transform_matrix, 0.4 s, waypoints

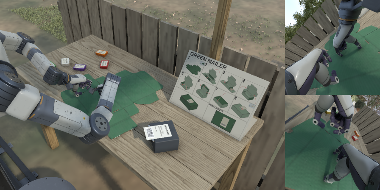R 514 33 15, 2 1 -100, 9 100 1, 59, tips 13 -6 123, 12 93 124, 6 44 73, -10 41 65, -21 39 59. L 440 103 67, 19 3 -98, -97 -12 -19, 18, tips 17 -24 106, 17 -70 107, 6 -43 75, -10 -40 66, -21 -39 59. Base. Camera 28 -958 956, 46 61 -64, 80 -61 -1
right matrix: -0.995 0.094 0.021 0.514 0.094 0.996 0.008 0.033 -0.020 0.010 -1.000 0.015; gripper: 0.059; thumb: 0.013 -0.006 0.123; index: 0.012 0.093 0.124; middle: 0.006 0.044 0.073; ring: -0.010 0.041 0.065; little: -0.021 0.039 0.059
left matrix: 0.122 -0.974 0.191 0.440 -0.993 -0.119 0.025 0.103 -0.002 -0.192 -0.981 0.067; gripper: 0.018; thumb: 0.017 -0.024 0.106; index: 0.017 -0.070 0.107; middle: 0.006 -0.043 0.075; ring: -0.010 -0.040 0.066; little: -0.021 -0.039 0.059
base: 0.000 0.000 0.000

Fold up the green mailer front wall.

right matrix: -0.996 0.091 -0.001 0.510 0.091 0.996 0.003 0.027 0.001 0.003 -1.000 -0.013; gripper: 0.044; thumb: 0.015 0.000 0.125; index: 0.015 0.093 0.125; middle: 0.006 0.044 0.072; ring: -0.010 0.041 0.064
left matrix: -0.167 -0.981 0.102 0.410 -0.986 0.166 -0.013 0.123 -0.004 -0.103 -0.995 0.082
